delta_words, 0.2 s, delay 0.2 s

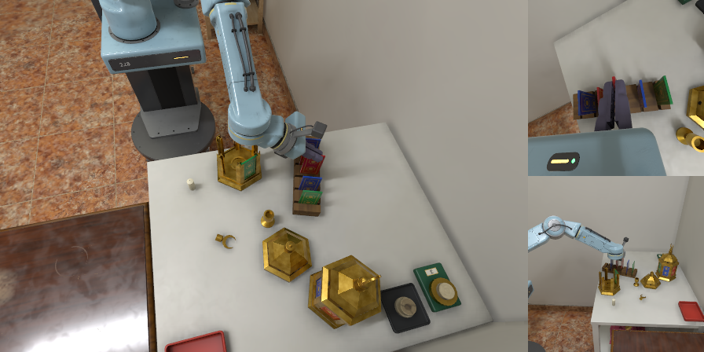R 153 567 366, 83 55 -6, -7 0 -100, 2. Camera 707, 4 88 48, 100 -5 0

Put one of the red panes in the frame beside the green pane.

R left 41 up 76 cw 4 close 2
